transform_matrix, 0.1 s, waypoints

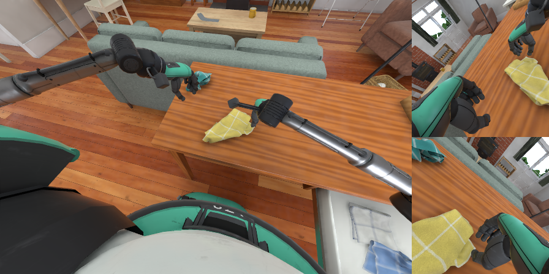R 481 -69 824, 4 0 -100, 100 -7 4, 25, tips 15 27 124, 21 67 125, 4 67 125, -12 68 122, -27 69 109. L 466 190 922, 8 -7 -99, -82 57 -10, 31, tips 15 -24 125, 21 -70 125, 4 -69 125, -12 -70 121, -27 -72 109. Base. Head 15 54. Camera 122 19 1277, 46 15 -87, 26 -97 -3
right matrix: 0.066 0.997 0.036 0.481 0.998 -0.066 -0.003 -0.069 -0.001 0.036 -0.999 0.824; gripper: 0.025; thumb: 0.015 0.027 0.124; index: 0.021 0.067 0.125; middle: 0.004 0.067 0.125; ring: -0.012 0.068 0.122; little: -0.027 0.069 0.109
left matrix: -0.574 -0.815 0.077 0.466 -0.819 0.570 -0.067 0.190 0.011 -0.101 -0.995 0.922; gripper: 0.031; thumb: 0.015 -0.024 0.125; index: 0.021 -0.070 0.125; middle: 0.004 -0.069 0.125; ring: -0.012 -0.070 0.121; little: -0.027 -0.072 0.109
base: 0.000 0.000 0.000
head: 0.263 0.942

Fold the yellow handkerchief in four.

right matrix: 0.253 0.967 0.036 0.470 0.967 -0.253 -0.017 -0.065 -0.007 0.039 -0.999 0.813; gripper: 0.024; index: 0.021 0.066 0.125
left matrix: -0.587 -0.806 0.077 0.466 -0.809 0.583 -0.070 0.190 0.012 -0.103 -0.995 0.922; gripper: 0.032; thumb: 0.015 -0.023 0.124
base: -0.001 0.000 0.000
head: 0.249 0.944
